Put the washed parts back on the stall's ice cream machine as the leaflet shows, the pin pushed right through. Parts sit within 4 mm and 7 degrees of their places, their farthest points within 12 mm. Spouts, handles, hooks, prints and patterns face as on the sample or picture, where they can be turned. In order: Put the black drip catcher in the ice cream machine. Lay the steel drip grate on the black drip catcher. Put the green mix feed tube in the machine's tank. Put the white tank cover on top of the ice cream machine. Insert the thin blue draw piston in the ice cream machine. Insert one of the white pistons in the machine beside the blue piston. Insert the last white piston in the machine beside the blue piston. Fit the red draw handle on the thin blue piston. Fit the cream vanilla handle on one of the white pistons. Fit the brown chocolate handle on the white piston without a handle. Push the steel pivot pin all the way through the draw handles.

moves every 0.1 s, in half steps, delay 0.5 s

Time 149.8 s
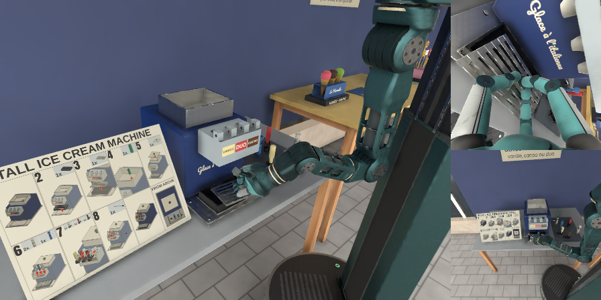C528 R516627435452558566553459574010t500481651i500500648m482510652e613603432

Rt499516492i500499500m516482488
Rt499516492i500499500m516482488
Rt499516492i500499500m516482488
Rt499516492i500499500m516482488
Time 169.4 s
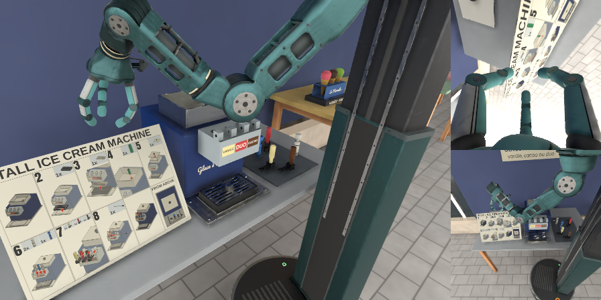C528 R432561394475597495553509416049t500467653i528516652m472516652e509545398

R503498507 B503501491
B506500481
B510500470
R496502500 B514500460
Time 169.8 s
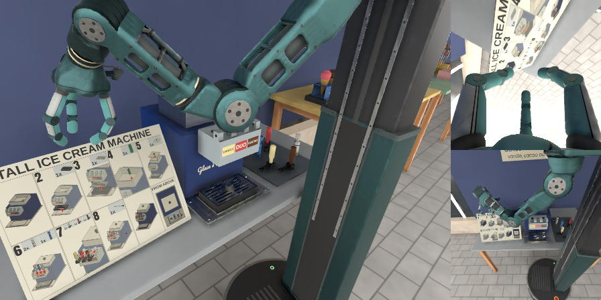C528 R428561374476597492562509422049t500467653i528516652m472516652e504545384

B517500451
B520499442
R499500502 B523499435
B525499428
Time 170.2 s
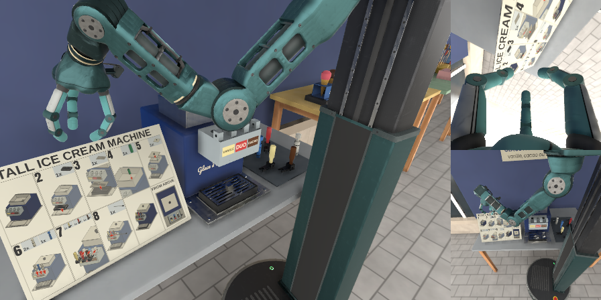C528 R426561379475597493559509420049t500467653i528516652m472516652e502545385

B526498422
R497500501 B528498416
B530498413
B530498412
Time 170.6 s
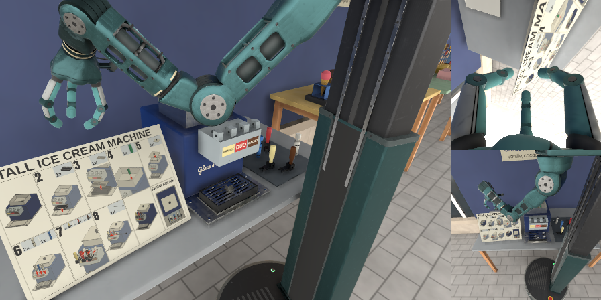C528 R416561397475597496548509413049t500467653i528516652m472516652e493545391

B530497410
B530497410
R502500502 B530497413
B529497417
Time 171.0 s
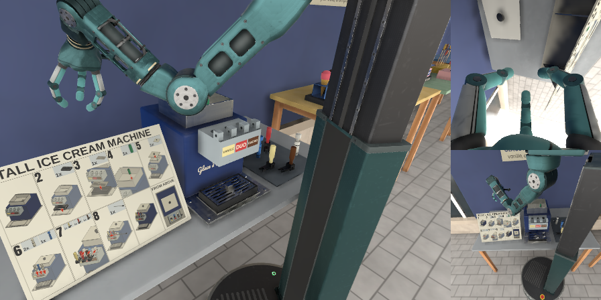C528 R406561426475597502528509404049t500467653i528516652m472516652e481545404

B528498421
B526498427
R502500498 B523498433
B521498440
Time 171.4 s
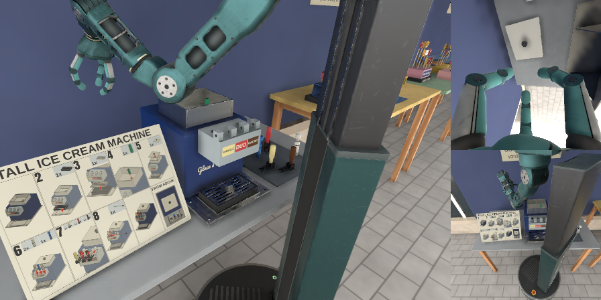C528 R403561462476597508503509400049t500467653i528516652m472516652e470545422

R501498497 B518498449
B515499458
B512499468
R499500498 B509499478
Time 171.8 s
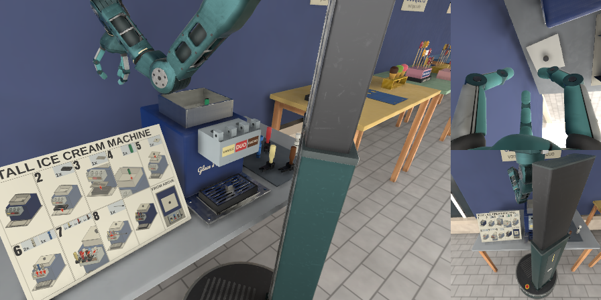C528 R408561493478597513482509402049t500467653i528516652m472516652e464545440

B505499487
R498498496
hold
R501498497
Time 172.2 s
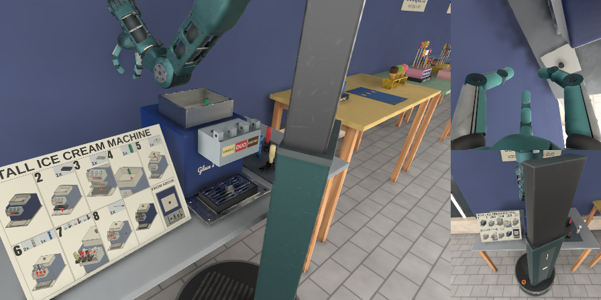C528 R414561513480597516468509406049t500467653i528516652m472516652e463545453

hold
hold
R489518487 B500500500
R478536471497500499500
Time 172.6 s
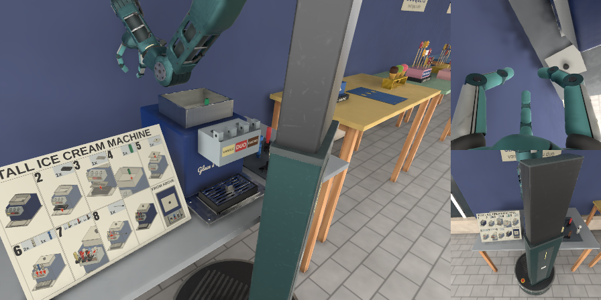C528 R416561517481597517465509407049t500467653i528516652m472516652e462545456

R467556452496498500500
R457568441494498501500
R453578434494498501500
R452578435494498501500
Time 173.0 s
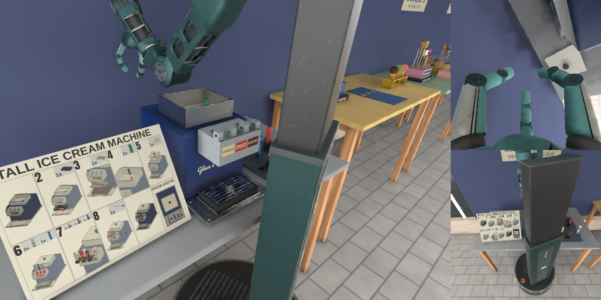C528 R416561516481597517465509407049t500467653i528516652m472516652e462545456

R454580436494496501500
R454580436494496501500
R456580435495496503500
R456580435494496505500
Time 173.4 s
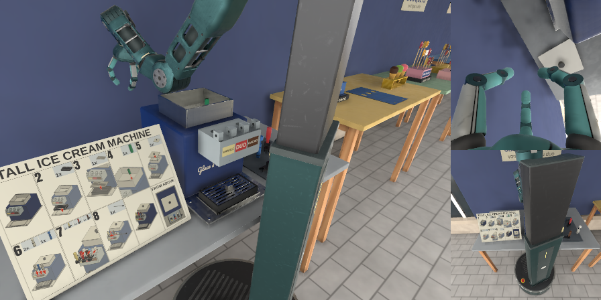C528 R408573506481597513465506406049t500467653i528516652m472516652e462548450

R461584437492496506500
R465588439491494509500
R470592445488492513500
R477596449486492516500
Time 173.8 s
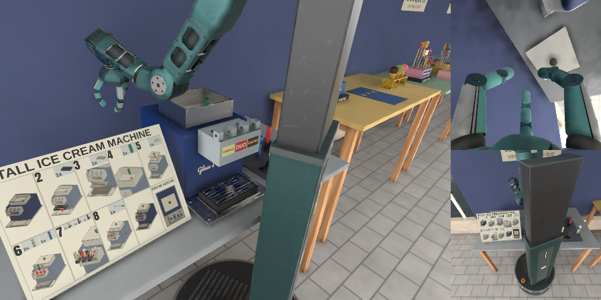C528 R399590492480598509468502405049t500467653i528516652m472516652e462551443

R482596455486490521500
R489588461486490521500
R494568470488492517500
R495546480493496513500
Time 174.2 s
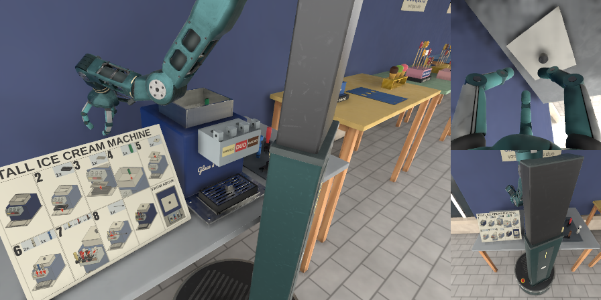C528 R391608479475597502471495404049t500467653i528516652m472516652e461552438

R497524490496498506500
hold
hold
hold
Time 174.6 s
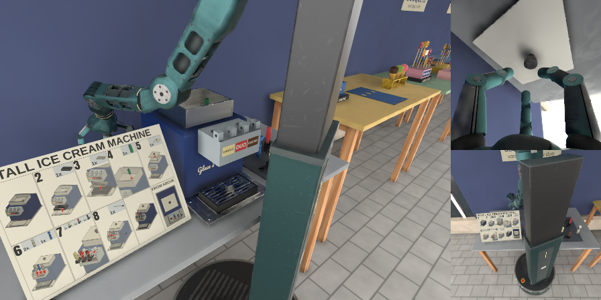C528 R387627470463593491479482404049t500467653i528516652m471516652e464554436

hold
R504512503t500503500i498499500m502499500
R504526503501498502500t500505500i496498500m503498500
R504532503t500505500
R501526502t500505500i496498500m503498500
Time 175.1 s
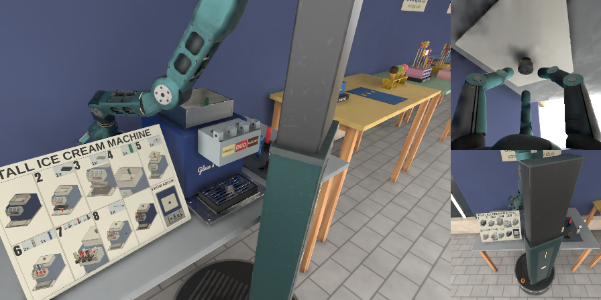C528 R386631468460591488481479404049t500467653i528516652m472516652e465555435

R500516500t500505500i496498500m503498500
R500508500t500505500i496498500m503498500
Rt500505500i496498500m503498500
Rt500505500i496498500m503498500
R500500500t500505500i496498500m503498500
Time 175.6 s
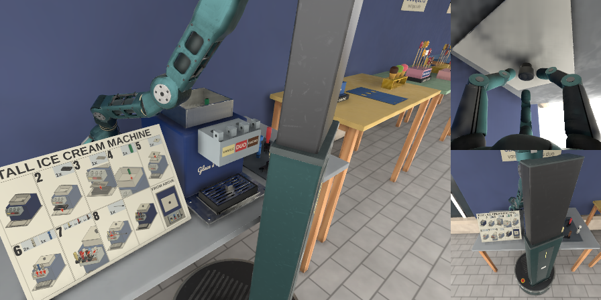C528 R387635468459590488482479404042t500471653i525515652m474515652e464554436

Rt500500499i501500500m503498501
Rm503498501
Rt500503499i498499499m501500500
Rt500512496i486492494m512493494
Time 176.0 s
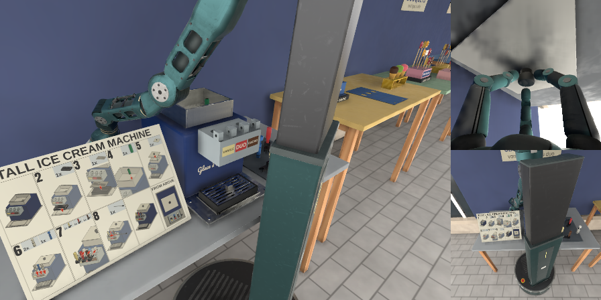C528 R387638468459590488482479404033t500477653i521512652m477513652e463554437

Rt500517493i479488489m518489489
R500498500t500518491i477487487m521488487
R500494500t500516492i479488488m516491491
R500486500t500515493i481489489m514492493
R500476500t500516492i480488488m515492492
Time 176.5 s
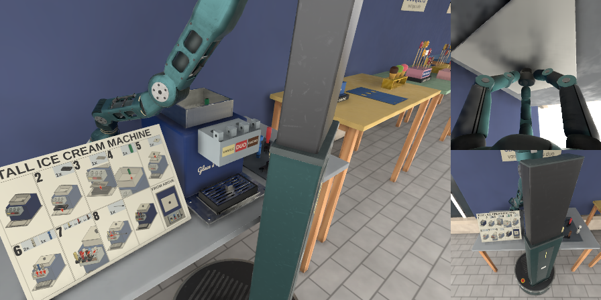C528 R387637468459590488482479404028t500480652i521512652m480511653e463554437

R500472500i479488488m516491491
R500474500t500517491i478487487m517490490
R500480500t500518491i477487486m518490490
Rt500519490i476486485m519489489
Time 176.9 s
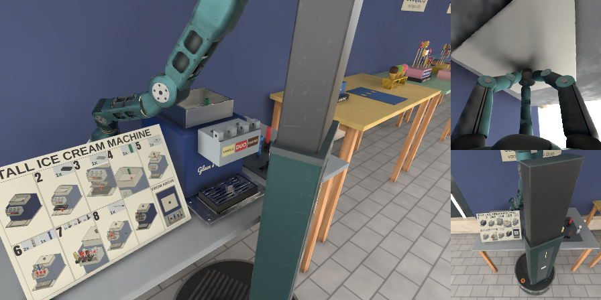C528 R387637468459590488482479404022t500482652i518511652m484509650e463554436

Ri475485485m520489488
Rt500520489i474485484m520488487
R498496501t500521488i473484482m521488486
R493476499500502500500t500522488m522487485
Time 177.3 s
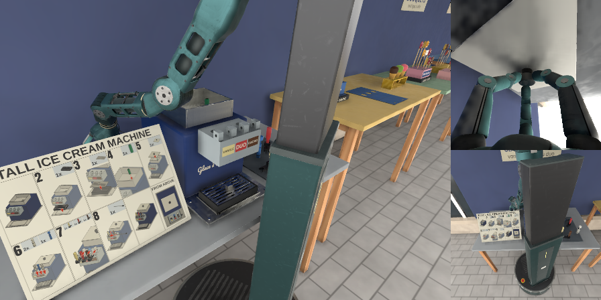C528 R387632468459590488482479404021t500483652i518511652m484509651e466555436

R485452496i472483481m523487485
R475424495499504503500t500523487i471483480m524486484
R470408493499504503500t500524486i470482479m525486483
R467394492499504503500i469482478m526485482
R469394491498504501500
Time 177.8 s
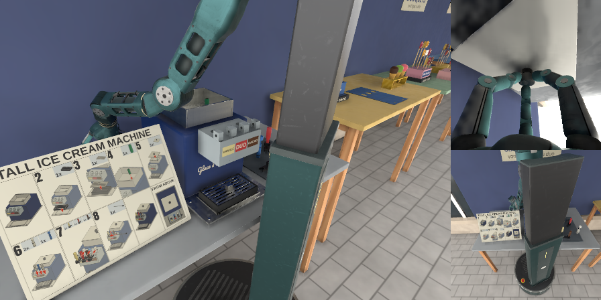C528 R387631468459591488482479404021t500483651i518510652m484509651e466556435

R469392491499504503500
R467392492499504503500
R469392491499504503500
R469390491499504503500
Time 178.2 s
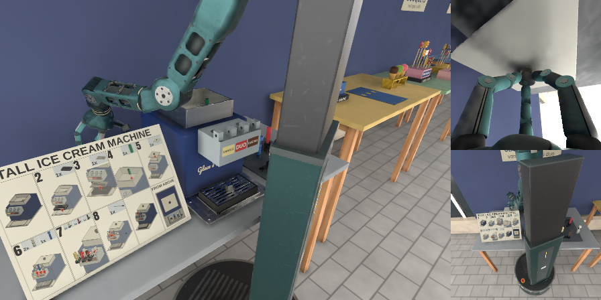C528 R382617467458590489480479404021t500483651i518510652m484509651e465555435

R471392492499504503500
R471392492497504504500
R473396491
R476404492498504501500t500525485m526486482
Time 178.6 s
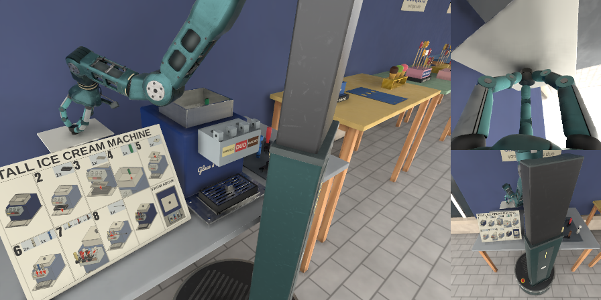C528 R376595466456589490477478405021t500483651i518510652m484509651e459551435

R481426494
R487450496499502503500
R495476498
hold
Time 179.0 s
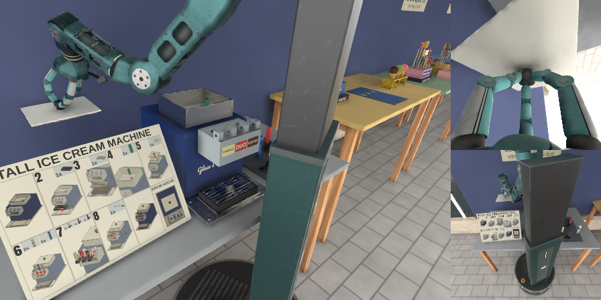C528 R369573464454588490475477406021t500483651i518510652m484509651e450544436

hold
R500498500
hold
B498500505
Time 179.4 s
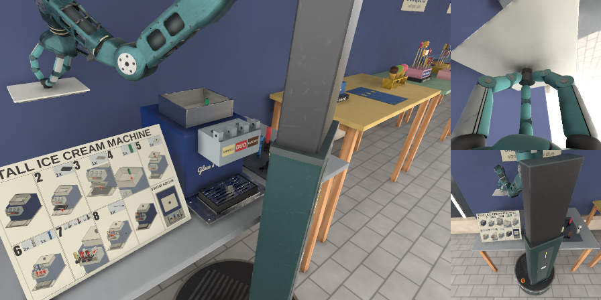C528 R365557462453588491473476407021t500483651i518510652m484509651e442536437

B494500514
B489500525
B484500535
R504496494 B479499545
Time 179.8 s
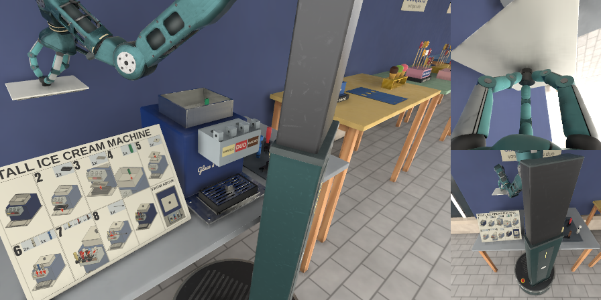C528 R365556462452587491473475407021t500483651i518510652m484509651e442536437

B475499554
B472498562
R502498499m525486482 B470498568
R501498498 B467498574
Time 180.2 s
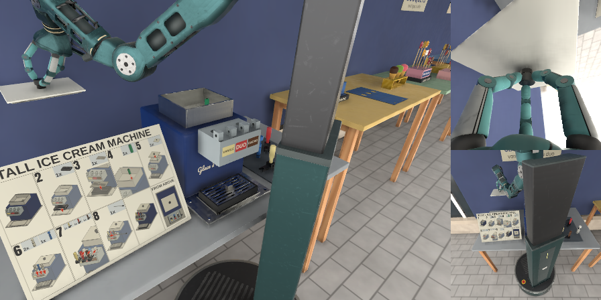C528 R365557454453588488478475406021t500483651i518510652m484509651e443536433

B465498577
B463497582
Ri469482477m525487483 B462497585
B461497584
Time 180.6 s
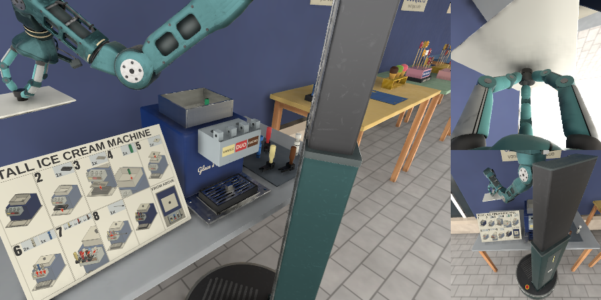C528 R370557423456587481494475403021t500483651i518510652m484509651e450536417

B462497582
B463497581
B465497578
Rm525487483 B467497573
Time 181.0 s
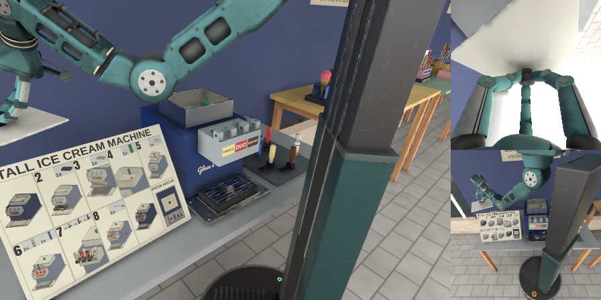C528 R385557382461588471516475404021t500483651i518510652m484509651e464536395

Rm525487483 B470498567
Rm525487483 B473498559
Rm525487483 B476498552
R498500504m525487483 B480498545
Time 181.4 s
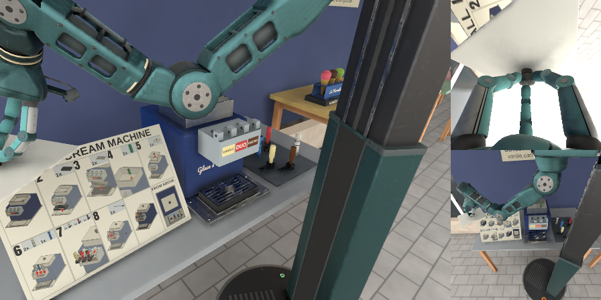C528 R411556345469587463538476411021t500483651i518510652m484509651e484536376

Rm525487483 B484499534
R496500503m525487483 B489499524
Rm525487483 B493499515
R495498502m525487483 B497499505
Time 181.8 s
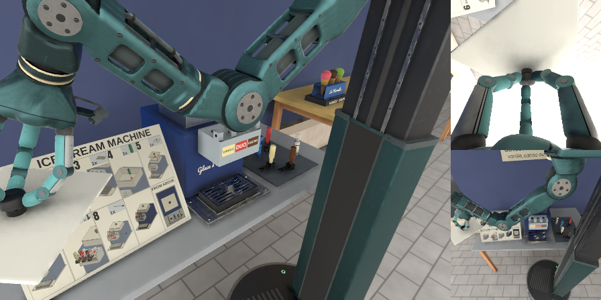C528 R437556320476587458554476420021t500483651i518510651m484509651e504536364

Rm525487483 B497499495
Rm525487483 B494499484
R501500503m525487483 B488500473
R503496506m525487483 B484500461
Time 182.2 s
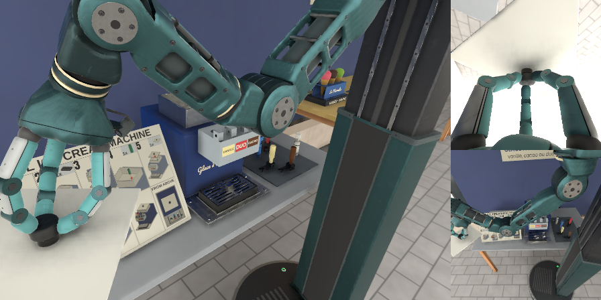C528 R451556311480587456561476425021t500483651i518510651m484509651e516536360

Rm525487483 B480500451
R502494505m525487483 B476501442
Rm525487483 B473501433
R499498502m525487483 B470502425
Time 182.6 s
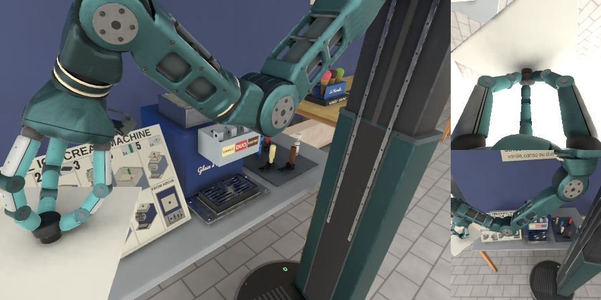C528 R450557314480588456560476424021t500483651i518510651m484509651e517536361

R501498503t500525484m525487483 B468502419
Rm525488483 B465503414
Rm525488484 B464503412
Rm525488484 B463503410
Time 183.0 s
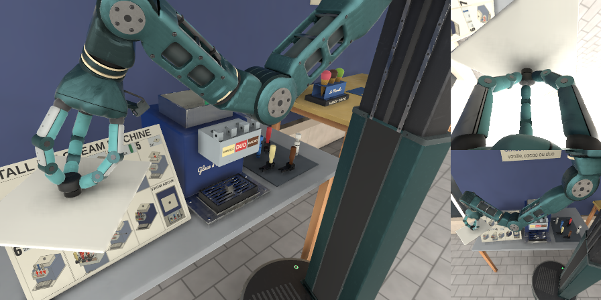C528 R446556337474588459549475416021t500483651i518510651m484509651e518536373

Rm525488484 B463503410
Rm525488483 B463504410
Rm525488483 B464504412
Rm525488483 B466504417
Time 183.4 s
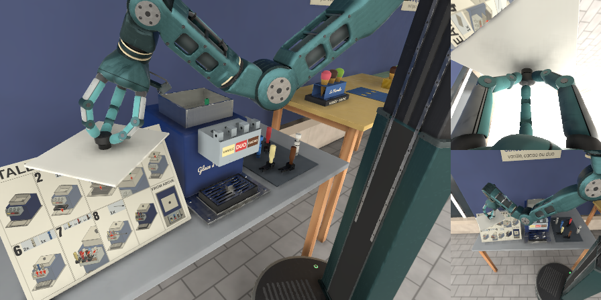C528 R446557375466587466530475408020t500484651i518510652m484509651e523536393

Rm525488484 B468503424
Rm525488484 B469503430
Rm525488484 B472503437
Rm525488484 B475502444
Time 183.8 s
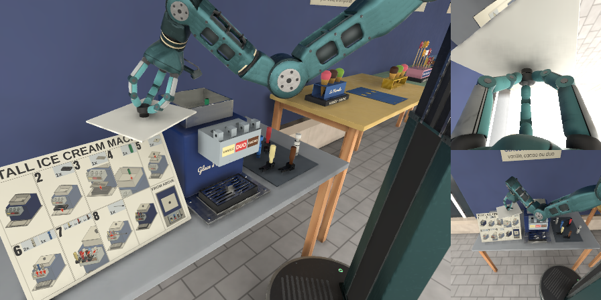C528 R455556416458587475506475403020t500484651i518510651m484509651e535536415

R499498498m525488484 B480502455
R497500497m525488484 B483502463
Rm525488484 B488502472
Rm526488484 B492501483
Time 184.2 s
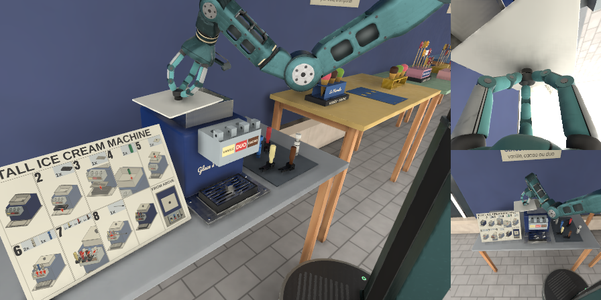C528 R471556449454587485485475404020t500484651i518510651m484509651e549536431

R498500496m526488484
Rm526488484
Rm525488483
Rm525488483
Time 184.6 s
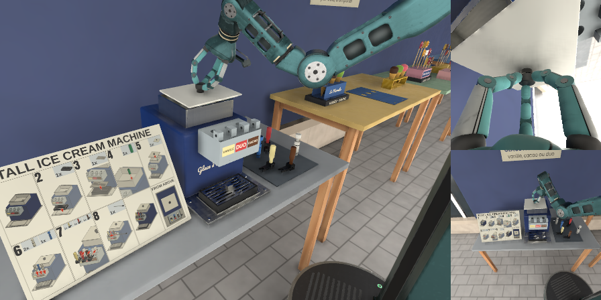C528 R484556467452587491472475407020t500484651i518510651m484509651e560536440

Rm526488483
Rm526488483
Rm526488483
Rm526488483
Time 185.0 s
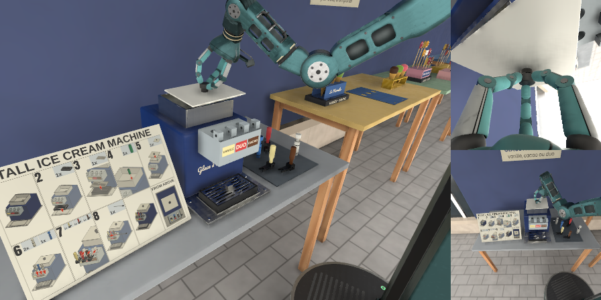C528 R486556468452587492471475408020t500484651i518510651m484509652e563536441

Rt501525485m526489483
Rm526489483
Ri468482477m526489483
R495498507m526489483 B500500500
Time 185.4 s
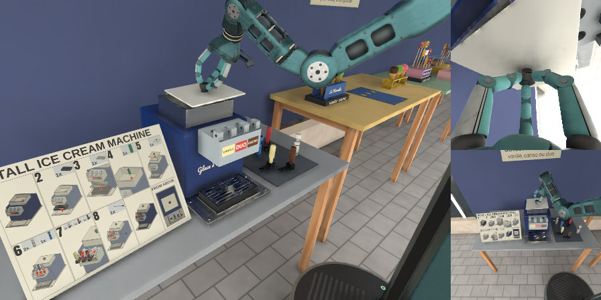C528 R486556468452587492471475408020t500484651i518510651m484509652e563536441

R483498523500498500500m526489483
R471498539500496500500m526489483
R461500553500496500500m526489483
R462506548500496500500m526489483
R481518528m526489483
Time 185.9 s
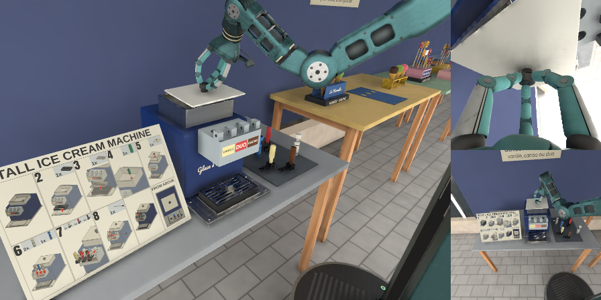C528 R486557469452587492471475408020t500484651i518510651m484509652e563536441

R497522506m526489483
Rm526489483
R501502497m526489483
Rm526489483
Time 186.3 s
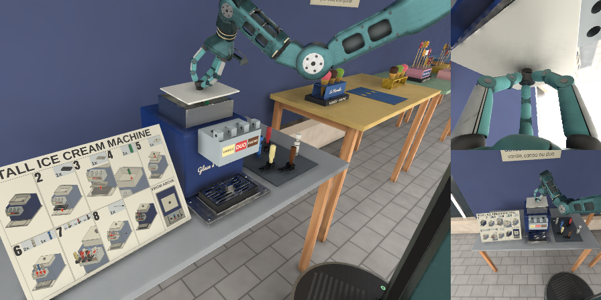C528 R480557475453588491473475407020t500484651i518510651m484509652e559530445

Ri468482477m526489483
R501500502501498502500i468482477m526489483
R503504501497498504500i468482477m526489483
R505508502494498506500i468482477m526489483
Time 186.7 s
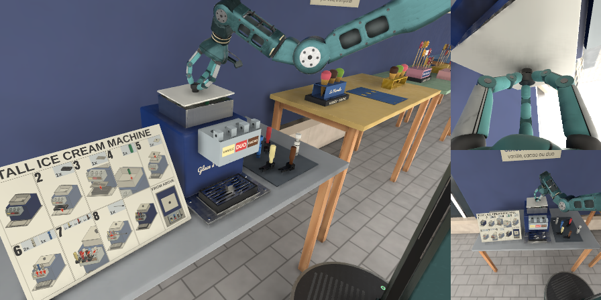C528 R478560479453588490474475407020t500484651i518510651m484509652e559528447

R505510502494498506500i468482477m526489483
R504510503497498504500i468482477m526489483
R501512502499498503500i468482477m526489483
R500510500i468482477m526489483
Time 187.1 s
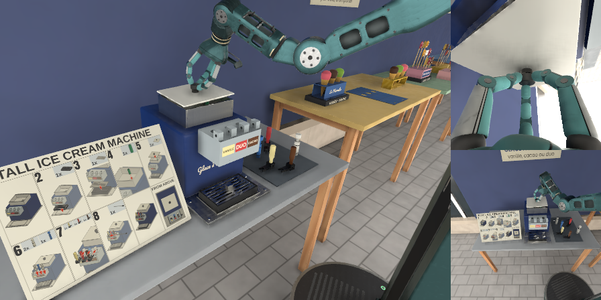C528 R478560479452587490474476407020t500484651i518510651m484509652e559529447

Ri468482477m526489483
Ri468482477m526489483
Ri468482477m526489483
Ri468482477m526489483
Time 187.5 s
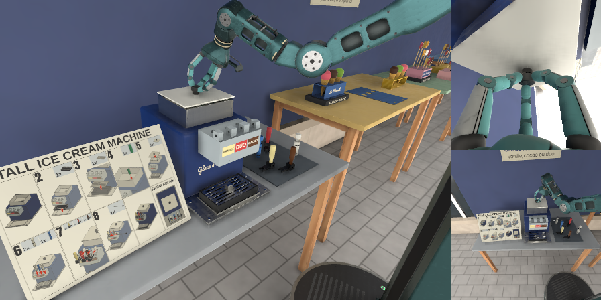C528 R478563479450585487476472407020t500484651i518510651m484509652e561531448

R500502500t500514493i481489489m515494492
Rt500501499i498499499m502499499
Rt500499500i501500500m499500500
Rt500499500i501501500m498501500
R500498500t500499500i501501500m498501500
R500492500t500498500i502501500m497502500
R500476500t500491500i507504500m491505500
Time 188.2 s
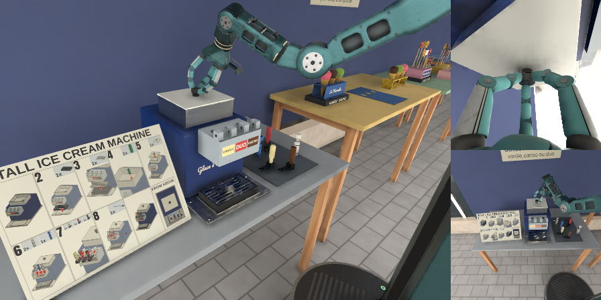C528 R478564479449585486477471407020t500484651i518510652m484509652e561532448

R503458501502498499500t500489501m491505500
R522458511504494498500t500491501
R556480531509490495500
R586508549512488493500
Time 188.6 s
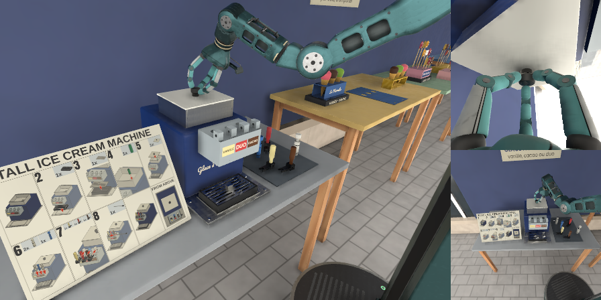C528 R479564479449585486477471407025t500481651i520512652m482510652e561532448

R596522555512488493500t500499500
R595532553512488493500
R592544548513490495500
R586560542515490494500
